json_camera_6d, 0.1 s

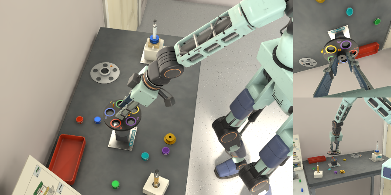R -75 38 1199, -49 47 74, -21 76 -62, 29. Camera 1105, 1 -64 -77
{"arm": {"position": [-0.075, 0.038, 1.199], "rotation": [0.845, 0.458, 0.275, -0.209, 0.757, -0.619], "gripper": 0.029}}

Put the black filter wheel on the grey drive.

{"arm": {"position": [-0.078, 0.047, 1.201], "rotation": [0.845, 0.464, 0.268, -0.219, 0.756, -0.617], "gripper": 0.021}}
